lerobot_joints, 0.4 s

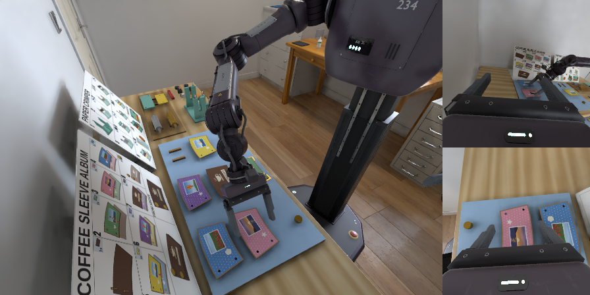R joints 61 28 -81 76 -47 -2 -128, 555 17 57, 15 58 -80, 97 -26 0, 94. L joints -29 6 51 131 -68 13 -140, 402 295 271, 86 -51 -7, -49 -86 14, 110. Torso joints 774. Base. Camera 803 205 571, -47 -60 -64, -77 64 -3
{"right_j1.pos": 61.3, "right_j2.pos": 27.6, "right_j3.pos": -81.2, "right_j4.pos": 76.1, "right_j5.pos": -47.2, "right_j6.pos": -1.7, "right_j7.pos": -127.8, "right_grip.pos": 85, "left_j1.pos": -29.3, "left_j2.pos": 5.8, "left_j3.pos": 51.0, "left_j4.pos": 131.5, "left_j5.pos": -67.8, "left_j6.pos": 12.7, "left_j7.pos": -139.9, "left_grip.pos": 100, "t1.pos": 773.9, "forward.pos": 0.0, "left.pos": 0.0, "turn_left.pos": 0.0}

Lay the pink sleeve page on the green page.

{"right_j1.pos": 60.1, "right_j2.pos": 27.1, "right_j3.pos": -81.9, "right_j4.pos": 74.6, "right_j5.pos": -45.6, "right_j6.pos": -1.7, "right_j7.pos": -128.7, "right_grip.pos": 85, "left_j1.pos": -29.3, "left_j2.pos": 5.9, "left_j3.pos": 50.9, "left_j4.pos": 131.5, "left_j5.pos": -67.8, "left_j6.pos": 12.7, "left_j7.pos": -139.9, "left_grip.pos": 100, "t1.pos": 773.9, "forward.pos": 0.0, "left.pos": 0.1, "turn_left.pos": 0.0}
